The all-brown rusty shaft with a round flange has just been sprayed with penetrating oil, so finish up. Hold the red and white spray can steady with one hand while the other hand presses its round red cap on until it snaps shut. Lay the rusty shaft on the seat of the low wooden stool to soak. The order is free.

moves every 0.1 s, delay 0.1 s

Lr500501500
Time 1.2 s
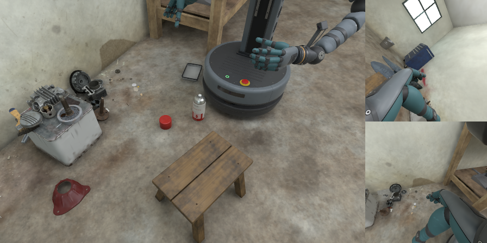C549 R489621494457587475459507591096t515488623i521606624m504606625r487607622l472604602e471554512 L561608423407491535533518593096t515512623i521394624m504394625r487393622l472396602e661595466

R500500500500501499500t500505501i500495501m500495500r500495500l500497502 L500500501t500496501i500505501m500505500r500505500l500503502
R500500498499503498500 L499500502499501499500
R499500495498506497500i500495501m500495500r500495500l500497502 L497499503498502497500t500496501m500505500r500504500l500503502
R498501493497510496500t500503501i500499500m500499500r500496500l500497502 L496499504497502495500t500494501i500503500m500500501
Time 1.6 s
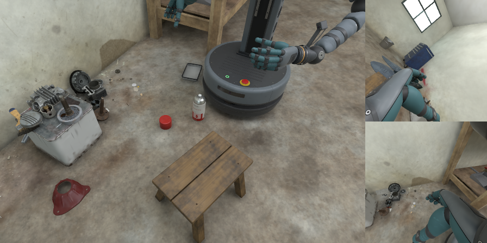C549 R488621493459588476464509593093t515493624i521600625m504602625r488602622l472601604e471553513 L560608424407494536535518592094t515508624i521399625m504399625r488398622l472399604e661594465

R497502491497513494500t500512502i500494501m500498500 L494499505496503494500t500499500i500501500m500501500
R497502489496515492500t500502500i500498500m500497500 L492499506495504493500
R496502488495516492500t500508501i500496501 L491498508494505492500i500499500
R496502488495516492500t500517500i500491501m500494500 L490498509493505491500i500499500
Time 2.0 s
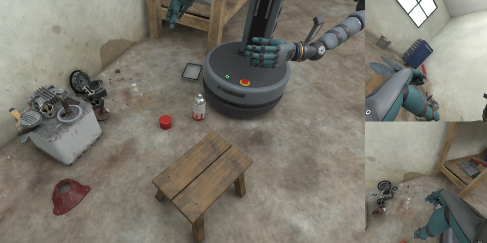C549 R487622489463591479487517598084t515499625i521597626m504599625r488599622l472599605e470551516 L557608427409506542542521588091t515507624i521400625m504400625r488399622l472399604e663591460

R496502488495516492500t500496499i500501499m500499500 L489498509493506490500
R496502488495516492500i500504499m500501500 L489498509493506490500
R497502488496516492500 L490498509493505490500
R497502489496516492500t500495499 L490498509493505490500
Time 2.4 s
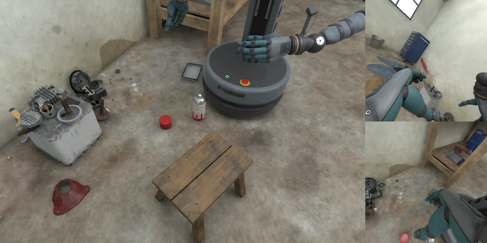C549 R486623483470594482514523596086t515497625i521598625m504598625r488599622l472599605e470550518 L552608431416525548553523582092t515507624i521400625m504400625r488399622l472399604e664586451

R496502489495516492500 L489498509493506490500
R496502489495516492500 L489498510493506490500
R496502489496516492500 L489499509494505490500
R496502490496515492500 L490499509494505491500
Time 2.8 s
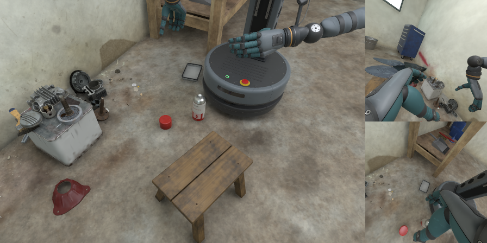C549 R484624478477596482541526587087t515496624i521598625m504598625r488599622l472599605e470551520 L547608435425542551563521575092t515507624i521400625m504400625r488399622l472399604e661578439

R497502490495514493500 L490498509494505492500
R497502490496514493500 L490498509494505492500
R497502490496514493500 L491499508494505491500
R497502490495515493500 L490499509493505490500
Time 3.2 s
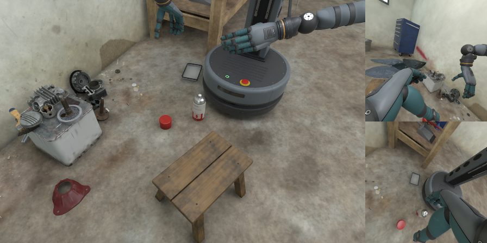C549 R483625473484597481562525574087t515496624i521598625m504598625r488599622l472599605e470551521 L543608439435556552571519568092t515507624i521400625m504400625r488399622l472399604e654568426

R496502490495516492500 L489499510493505490500
R496502489496516492500 L488499510493506490500
R497502489496516492500 L489499510493506490500
R497502489495516492500e500501501 L489498510493506490500
